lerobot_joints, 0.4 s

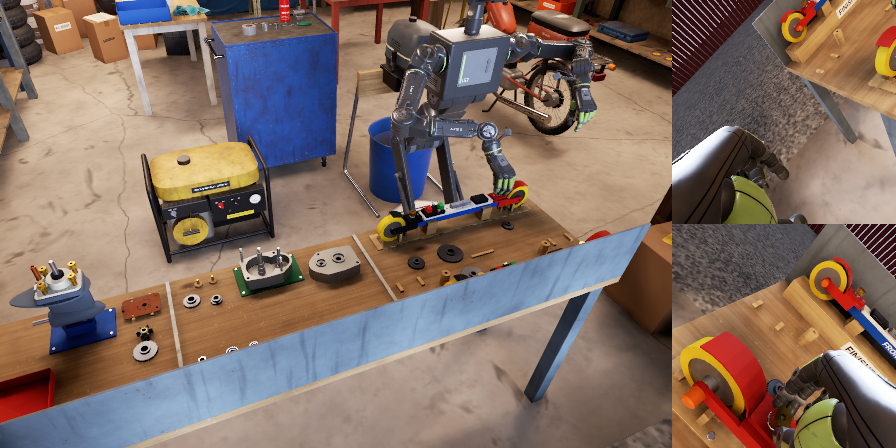R joints 60 41 -73 104 39 -67 52, 530 -130 105, 1 0 -100, 98 22 1, 14, tips 8 35 124, 21 63 125, 4 64 126, -13 56 122, -28 58 109. L joints 44 82 -41 132 67 -64 36, 400 286 224, 0 -1 -100, -96 27 0, 23, tips 15 -21 125, 15 -73 126, 6 -43 74, -10 -40 66, -21 -39 59. Torso joints 442. Base. Camera 1605 -1224 1089, -71 30 -64, 37 93 1
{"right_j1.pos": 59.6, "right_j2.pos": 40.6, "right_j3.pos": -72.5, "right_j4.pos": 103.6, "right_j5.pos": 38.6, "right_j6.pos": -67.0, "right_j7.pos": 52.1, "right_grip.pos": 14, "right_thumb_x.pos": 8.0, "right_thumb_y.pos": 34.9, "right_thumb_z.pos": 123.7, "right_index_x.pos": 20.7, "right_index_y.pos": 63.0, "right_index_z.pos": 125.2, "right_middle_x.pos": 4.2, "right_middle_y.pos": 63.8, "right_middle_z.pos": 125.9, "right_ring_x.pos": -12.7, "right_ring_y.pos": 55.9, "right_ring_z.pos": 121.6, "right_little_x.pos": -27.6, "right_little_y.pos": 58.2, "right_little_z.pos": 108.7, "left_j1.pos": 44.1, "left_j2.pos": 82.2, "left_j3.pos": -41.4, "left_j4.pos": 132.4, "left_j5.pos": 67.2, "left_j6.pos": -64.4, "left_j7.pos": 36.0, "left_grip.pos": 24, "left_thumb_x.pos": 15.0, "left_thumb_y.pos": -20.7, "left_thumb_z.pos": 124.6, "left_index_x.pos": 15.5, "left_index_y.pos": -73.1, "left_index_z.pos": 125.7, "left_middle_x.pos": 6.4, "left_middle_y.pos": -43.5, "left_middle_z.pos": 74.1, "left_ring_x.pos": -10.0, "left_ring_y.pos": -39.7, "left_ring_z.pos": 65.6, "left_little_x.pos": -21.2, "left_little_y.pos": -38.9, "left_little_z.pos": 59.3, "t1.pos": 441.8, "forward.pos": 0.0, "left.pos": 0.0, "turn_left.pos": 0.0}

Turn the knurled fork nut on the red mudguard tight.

{"right_j1.pos": 59.6, "right_j2.pos": 40.5, "right_j3.pos": -72.5, "right_j4.pos": 103.6, "right_j5.pos": 38.6, "right_j6.pos": -67.3, "right_j7.pos": 52.3, "right_grip.pos": 40, "right_thumb_x.pos": 13.3, "right_thumb_y.pos": 19.9, "right_thumb_z.pos": 123.8, "right_index_x.pos": 20.3, "right_index_y.pos": 75.9, "right_index_z.pos": 125.4, "right_middle_x.pos": 4.3, "right_middle_y.pos": 75.0, "right_middle_z.pos": 125.0, "right_ring_x.pos": -12.7, "right_ring_y.pos": 68.7, "right_ring_z.pos": 121.6, "right_little_x.pos": -28.6, "right_little_y.pos": 71.8, "right_little_z.pos": 108.7, "left_j1.pos": 44.1, "left_j2.pos": 82.1, "left_j3.pos": -41.4, "left_j4.pos": 132.4, "left_j5.pos": 67.2, "left_j6.pos": -64.4, "left_j7.pos": 36.0, "left_grip.pos": 23, "left_thumb_x.pos": 15.1, "left_thumb_y.pos": -20.9, "left_thumb_z.pos": 124.6, "left_index_x.pos": 14.9, "left_index_y.pos": -73.0, "left_index_z.pos": 125.7, "left_middle_x.pos": 6.4, "left_middle_y.pos": -43.5, "left_middle_z.pos": 74.2, "left_ring_x.pos": -10.0, "left_ring_y.pos": -39.8, "left_ring_z.pos": 65.8, "left_little_x.pos": -20.9, "left_little_y.pos": -39.0, "left_little_z.pos": 58.9, "t1.pos": 441.8, "forward.pos": 0.0, "left.pos": 0.1, "turn_left.pos": 0.0}
